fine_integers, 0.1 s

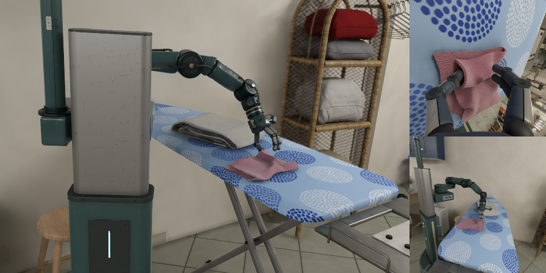R 173 -496 942, -46 -37 -81, -64 -49 59, 47, tips 0 -31 122, 10 30 123, -10 30 123. Camera -1167 -163 1385, 95 -8 -29, -6 -100 6
17315,-49631,94209,22860,-11248,-3570,4659,0,-3108,12218,967,2991,12296,-967,2990,12312

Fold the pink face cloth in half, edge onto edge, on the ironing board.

17324,-49607,94160,22867,-11247,-3570,3736,0,-2608,12218,967,2491,12296,-967,2490,12312
